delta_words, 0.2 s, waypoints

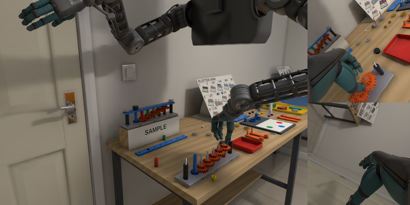R -322 -83 662, -87 44 21, -16 15 -98, 96, tips 15 -12 123, 21 106 124, 4 106 125, -13 107 122. L 279 356 826, 0 100 0, 33 0 -94, 29, tips 15 -25 125, 24 -69 126, 6 -69 125, -10 -40 66. Base. Camera 451, 0 23 97, 100 2 0

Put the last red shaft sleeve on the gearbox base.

R right 0 tipright 1 L left 38 up 10 near 6 tipaway 0 close 7t501496499i500502499m500502499r500500499 B500500500
